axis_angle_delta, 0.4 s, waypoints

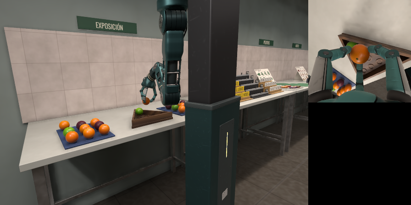R 448 -136 122, 23 7 -97, -97 -2 -23, 48, tips 0 -32 152, 28 16 152, -28 16 152. Base. Camera -437 603 323, 72 -66 -19, -68 -73 -4

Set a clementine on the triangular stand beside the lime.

position: -1.8 6.7 -4.1; rotation: 0.32 -0.88 0.36 4.4; gripper: 3.3; thumb: 0.0 0.7 -0.2; index: -1.0 -0.6 -0.3; middle: 1.0 -0.6 -0.3
base: 0.0 0.0 0.0
